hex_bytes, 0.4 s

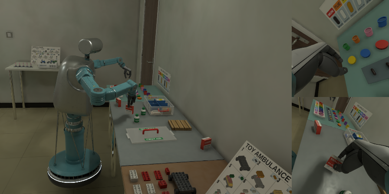R -82 602 1678, -19 98 9, 41 0 91, 11, tips 15 29 125, 16 66 126, 6 43 68. L -170 590 2588, 1 100 0, -91 1 -41, 12, tips 15 -28 124, 15 -66 126, 6 -43 74. Base. Camera 1482, 2 30 95, 100 -7 0

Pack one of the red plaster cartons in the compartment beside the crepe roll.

6ACB3C5A474C7F0AFDFFF800800800800800800800800800800800800800800800DFE800800800800800800800800800800800800
